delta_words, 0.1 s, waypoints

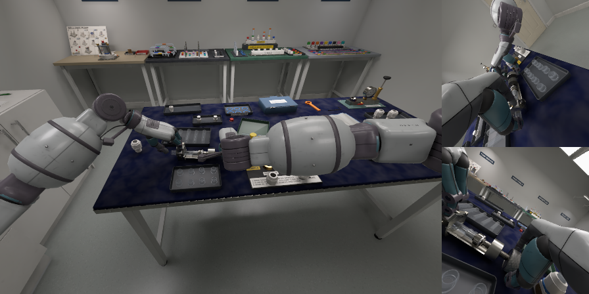R 21 468 530, 0 93 37, 0 -37 93, 37, tips 21 12 153, 23 84 155, 9 55 92. L -196 446 514, 11 95 28, -99 13 -3, 17, tips 21 -32 153, 23 -85 155, 9 -55 93. Base. Head -1 40. Camera 506, 0 64 77, 100 0 0

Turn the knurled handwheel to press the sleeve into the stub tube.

R down 5 away 6 tipnear 13 close 18t502537494i505468489m500499496 L left 2 down 21 away 1 tipnear 1 tipleft 2 close 3t500501500i502505500m500500500 B500500500 E499500
